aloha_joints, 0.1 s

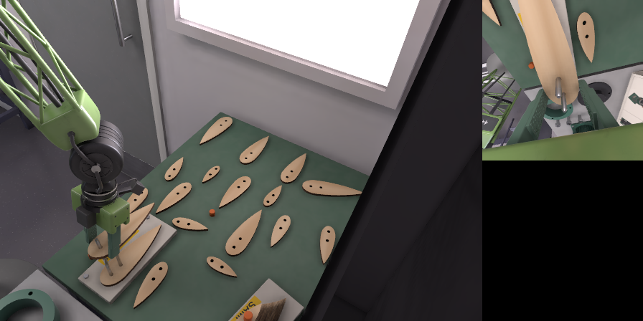R joints 14 28 129 -23 32 -45, 599 -180 135, -15 -18 -97, 78 -62 0, 56. Torso joints 605. Camera 814 -639 827, 11 71 -70, 99 -11 4
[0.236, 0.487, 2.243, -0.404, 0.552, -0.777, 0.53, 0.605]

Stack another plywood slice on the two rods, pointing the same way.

[0.181, 0.539, 2.227, -0.581, 0.650, -0.568, 0.50, 0.605]
